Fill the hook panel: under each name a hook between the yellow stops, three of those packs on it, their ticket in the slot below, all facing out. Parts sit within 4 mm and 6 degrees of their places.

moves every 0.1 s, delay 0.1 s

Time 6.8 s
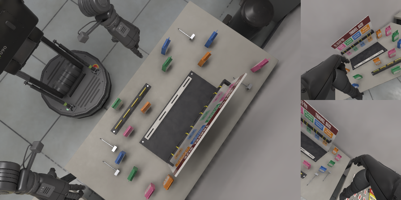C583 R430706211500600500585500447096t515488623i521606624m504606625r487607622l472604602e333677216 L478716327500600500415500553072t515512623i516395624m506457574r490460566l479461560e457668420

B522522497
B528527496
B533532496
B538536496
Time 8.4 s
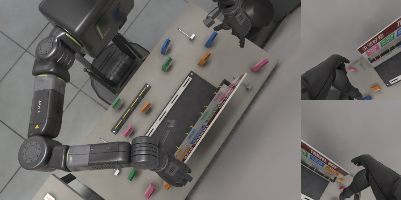C583 R521707225500600500581501442096t515488623i521606624m504606625r487607622l472604602e420677235 L576716338500600500419500558072t515512623i516395624m506457574r490460566l479461560e556668431

B538537495
L498499500 B533532496
B529527496
B523522497
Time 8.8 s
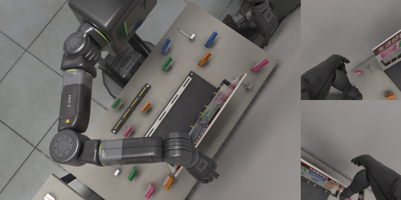C583 R541707227499600500581501441096t515488623i521606624m504606625r487607622l472604602e441677238 L597716339499600500419500559072t515512623i516395624m506457574r490460566l479461560e580668433

B517517498
B511511499
B506505499
hold
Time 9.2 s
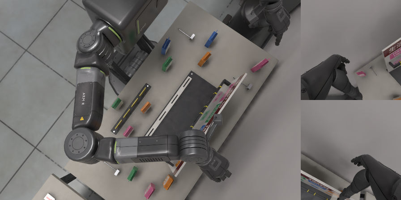C583 R549707228500600500580500440096t515488623i521606624m504606625r487607622l472604602e451677240 L606716340500600500420500560072t515512623i516395624m506457574r490460566l479461560e591668434

hold
hold
hold
hold
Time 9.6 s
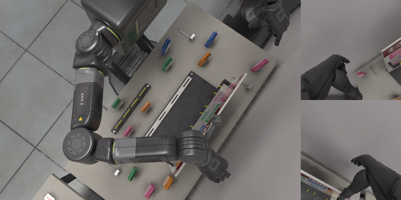C583 R548706228500600500580500440096t515488623i521606624m504606625r487607622l472604602e451677240 L605716339500600500420500560072t515512623i516395624m506457574r490460566l479461560e592668434

hold
hold
hold
hold
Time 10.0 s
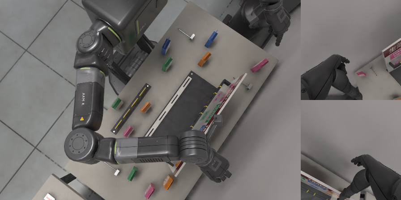C583 R549707228500600500580501440096t515488623i521606624m504606625r487607622l472604602e452677240 L606716339500600500420500560072t515512623i516395624m506457574r490460566l479461560e592668434

hold
L506504502500505498500t500496501i500503501
L512510502501510495500t500491501i500509501
L516516504501514493500t500489501i500511501
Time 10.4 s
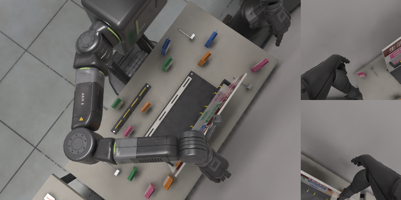C583 R548707228500600500580500440096t515488623i521606624m504606625r487607622l472604602e452677240 L607717339502600500422501563068t515510624i516396624m506457574r490460566l479461560e592669434

L517519504501516492500t500487500i500512500
L514521505500518491500t500488500i500512500
L510523505500518491500t500487500i500513500
L504525505501518491500t500487500i500513500
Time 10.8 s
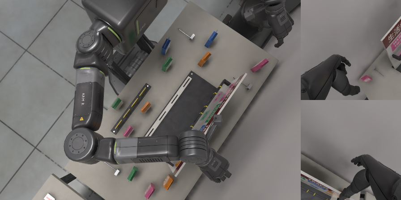C583 R548707228500600500580500440096t515488623i521606624m504606625r487607622l472604602e452677240 L614726341513599500440508579045t515495624i516413625m506457574r490460566l479461560e592675439

L499527505501518491500t500490500i500508500m500500499l500500499
L491530505500518491500t499500500i500501500m500499500l501500500e497515513
L483534506500518491500t500498500i500502500e496513513
L473537506501517491500t500494499i500508499
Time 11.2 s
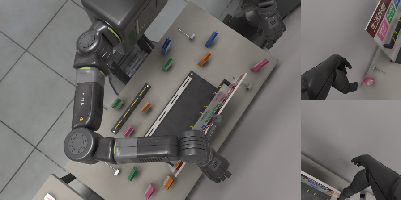C583 R548707228500600500580500440096t515488623i521606624m504606625r487607622l472604602e452677240 L614738342525597496463513592032t515486624i516422625m506456574r490460566l479461559e591682444

L465540507501517491500t501481497i501520497m500500497r500500497l500500498
L460542507501517492500t500499500i499500500m500501500r500500501l499500500
L459542508501517492500i499493501m500500501r500500501
L459541510501517492500m500500502l500500501
